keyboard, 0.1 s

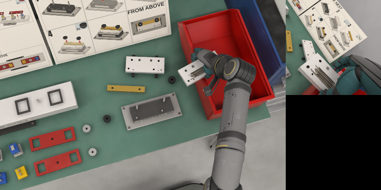R 187 1099 430, 0 100 1, -49 -1 87, 50, tips 13 8 105, 20 70 105, 6 71 105. Base. Camera 1264, 1 95 30, 100 -1 0

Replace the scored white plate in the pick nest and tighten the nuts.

> d20 f4 w13 x15
